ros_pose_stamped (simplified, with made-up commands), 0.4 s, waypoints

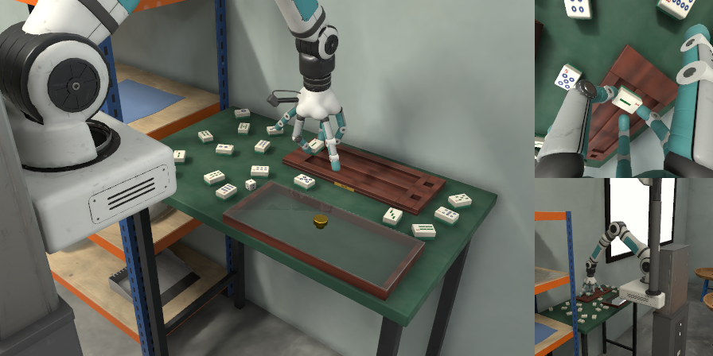R 645 1 62, 12 1 -99, 97 -23 11, 40, tips 0 -28 146, 108 -35 134, 17 23 146, -16 22 146, -108 -35 134. Base. Camera -209 -632 612, 63 58 -52, 68 -73 1
pose: {position: {x: 0.6455, y: 0.0007, z: 0.0624}, orientation: {x: 0.783, y: 0.619, z: 0.051, w: 0.032}}
gripper: {position: 0.0398}
thumb: {thumb_x: 0.0000, thumb_y: -0.0281, thumb_z: 0.1461}
index: {index_x: 0.1077, index_y: -0.0350, index_z: 0.1336}
middle: {middle_x: 0.0167, middle_y: 0.0230, middle_z: 0.1463}
ring: {ring_x: -0.0158, ring_y: 0.0221, ring_z: 0.1456}
little: {little_x: -0.1078, little_y: -0.0350, little_z: 0.1336}
base: {forward: 0.0000, left: 0.0000, turn_left: 0.000}

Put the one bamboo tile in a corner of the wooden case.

pose: {position: {x: 0.6452, y: -0.0021, z: 0.0565}, orientation: {x: 0.784, y: 0.617, z: 0.051, w: 0.034}}
gripper: {position: 0.0376}
thumb: {thumb_x: 0.0000, thumb_y: -0.0272, thumb_z: 0.1460}
index: {index_x: 0.1074, index_y: -0.0349, index_z: 0.1338}
middle: {middle_x: 0.0161, middle_y: 0.0217, middle_z: 0.1458}
ring: {ring_x: -0.0163, ring_y: 0.0224, ring_z: 0.1462}
little: {little_x: -0.1074, little_y: -0.0349, little_z: 0.1338}
